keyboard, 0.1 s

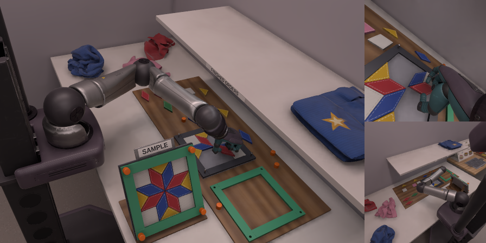R 209 821 836, -2 100 3, 89 0 46, 18, tips 17 24 107, 17 68 108, 6 45 64, -10 42 58, -21 41 52. Base. Camera 851, 4 64 77, 100 -7 0

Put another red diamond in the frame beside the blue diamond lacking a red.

> x15
